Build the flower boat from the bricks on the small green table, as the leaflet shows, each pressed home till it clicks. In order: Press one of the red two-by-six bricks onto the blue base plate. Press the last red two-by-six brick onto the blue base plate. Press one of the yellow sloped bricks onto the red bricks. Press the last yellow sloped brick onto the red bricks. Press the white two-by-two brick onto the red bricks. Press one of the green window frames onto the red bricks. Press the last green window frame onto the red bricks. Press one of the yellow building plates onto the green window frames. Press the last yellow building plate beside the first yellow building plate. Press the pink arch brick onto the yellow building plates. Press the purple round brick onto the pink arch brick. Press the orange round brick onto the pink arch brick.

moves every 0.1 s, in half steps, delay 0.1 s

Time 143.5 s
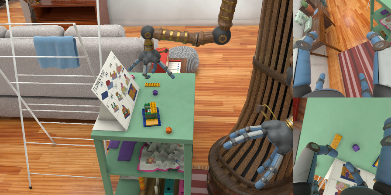C535 R492753676500600500460500408041t500469663i646500658m500530663r354500658e594692668 L574706448425565493484493598196t500610679i610500679m500390679r390500679e653692545

R503546530502468501500
R501538522502476501500
R500530512502486501500
R499522502501494503500
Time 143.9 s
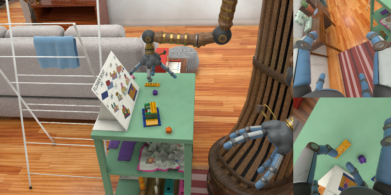C535 R493762683501600500483500402042t500469663i646500658m500531663r354500658e595692669 L574706448425565493484492598196t500610679i610500679m500390679r390500679e653692545

R499516497
R499508497500500500500
hold
hold
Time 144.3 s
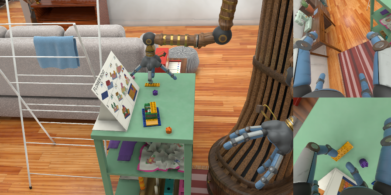C535 R493766683500600500485500401042t500469663i646500658m500531663r354500658e595692669 L574706448425565493484492598196t500610679i610500679m500390679r390500679e653692545

hold
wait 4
R499516502
R497532505500498500500
R498538503
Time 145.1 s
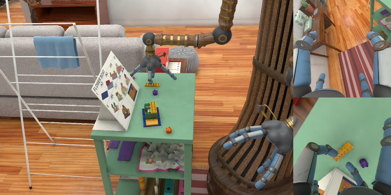C535 R493767684500600500485500401042t500469663i646500658m500531663r354500658e595692669 L574706448425565493484492598196t500610679i610500679m500390679r390500679e653692545

R499538502
R501532498
R499524497
R499514497
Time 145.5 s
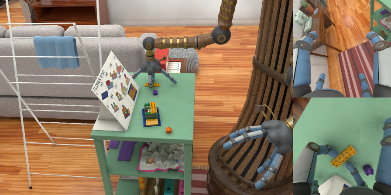C535 R492774685500600499486499401042t500469663i646500658m500531663r354500658e594692669 L574706448425565493484493598196t500610679i610500679m500390679r390500679e653692545

hold
hold
Rt500505500m500495500
hold
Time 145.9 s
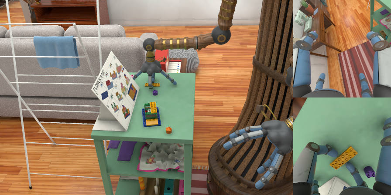C535 R492776685500600500486500401042t500469663i646500658m500531663r354500658e594692669 L574706448425565493484492598196t500610679i610500679m500390679r390500679e653692545

Rt500505500m500495500
Rt500505500m500495500
Rt500505500m500495500
Rt500505500m500495500
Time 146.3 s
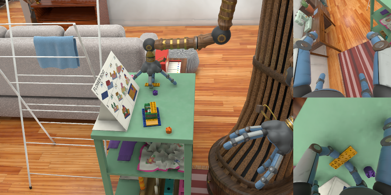C535 R492776685500600500486500401029t500476663i646500658m500524663r354500658e594692669 L574706448425565493484492598196t500610679i610500679m500390679r390500679e653692545

Rt500500499m500499499
Rt500501498i497500503m500496497r503500503
R499502497i492500506r508500506
R499496497t500503499
